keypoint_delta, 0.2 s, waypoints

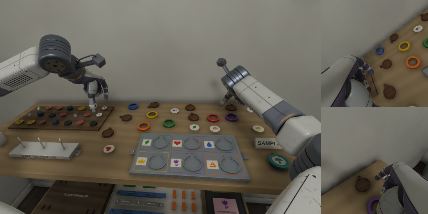R 278 377 655, -19 85 49, 93 -1 37, 56, tips 15 -2 124, 16 95 125, 6 43 75, -10 40 66, -21 39 60. L -231 281 536, 3 100 0, -15 0 -99, 53, tips 15 2 124, 15 -89 122, 6 -43 75, -10 -40 66, -21 -39 60. Base. Camera 458, -4 51 86, 100 7 0

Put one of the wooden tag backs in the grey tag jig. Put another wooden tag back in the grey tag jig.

R471508521511502496483503490t500510494i500487488m500500500r500500500l500500500 L490528507522500513500500491t500490494i500506493m500499500r499500500l500500500 B500500500
